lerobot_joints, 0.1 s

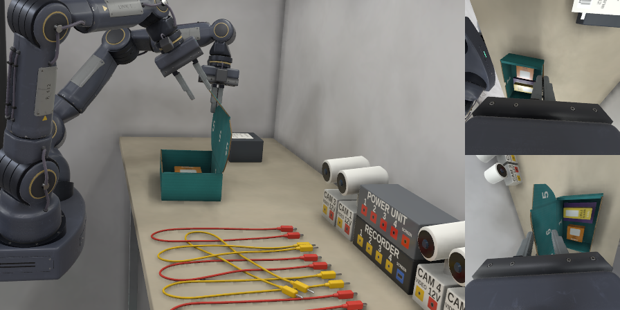R joints -44 10 0 88 -39 72 -38, 455 -61 276, 56 -1 -83, -82 9 -56, 37. L joints 1 38 30 52 -25 102 -68, 542 155 191, -8 -19 -98, 100 0 -9, 2. Torso joints 403. Base. Camera 234 -1405 466, 22 94 -25, 97 -21 7
{"right_j1.pos": -43.5, "right_j2.pos": 10.4, "right_j3.pos": 0.1, "right_j4.pos": 87.9, "right_j5.pos": -39.2, "right_j6.pos": 71.6, "right_j7.pos": -38.1, "right_grip.pos": 34, "left_j1.pos": 1.3, "left_j2.pos": 38.1, "left_j3.pos": 29.7, "left_j4.pos": 51.8, "left_j5.pos": -24.8, "left_j6.pos": 101.5, "left_j7.pos": -68.0, "left_grip.pos": 2, "t1.pos": 403.0, "forward.pos": 0.0, "left.pos": 0.0, "turn_left.pos": 0.0}

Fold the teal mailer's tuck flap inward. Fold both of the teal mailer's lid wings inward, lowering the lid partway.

{"right_j1.pos": -37.3, "right_j2.pos": 5.8, "right_j3.pos": -2.0, "right_j4.pos": 88.9, "right_j5.pos": -30.7, "right_j6.pos": 72.8, "right_j7.pos": -48.9, "right_grip.pos": 36, "left_j1.pos": 1.3, "left_j2.pos": 38.3, "left_j3.pos": 29.6, "left_j4.pos": 51.7, "left_j5.pos": -24.8, "left_j6.pos": 101.7, "left_j7.pos": -68.0, "left_grip.pos": 0, "t1.pos": 403.0, "forward.pos": 0.0, "left.pos": 0.1, "turn_left.pos": 0.0}
